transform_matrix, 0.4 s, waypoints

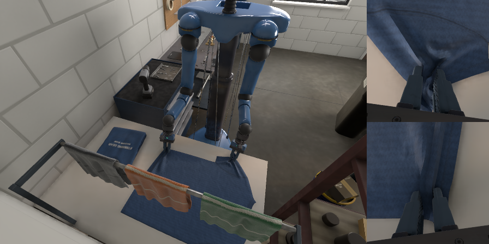R 567 -208 839, 47 8 -88, 18 -98 0, 19. L 471 239 839, 47 -9 -88, -18 -98 1, 21. Base. Camera 1180 174 1902, -63 -26 -74, -36 93 -2
right matrix: 0.866 0.175 0.468 0.567 0.156 -0.984 0.079 -0.208 0.474 0.004 -0.880 0.839; gripper: 0.019
left matrix: 0.864 -0.178 0.471 0.471 -0.153 -0.984 -0.090 0.239 0.479 0.005 -0.878 0.839; gripper: 0.021
base: 0.000 0.000 0.000

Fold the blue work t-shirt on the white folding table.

right matrix: 0.869 0.173 0.464 0.566 0.156 -0.985 0.076 -0.202 0.470 0.006 -0.883 0.834; gripper: 0.008
left matrix: 0.870 -0.174 0.461 0.474 -0.153 -0.985 -0.082 0.238 0.468 0.001 -0.883 0.835; gripper: 0.008
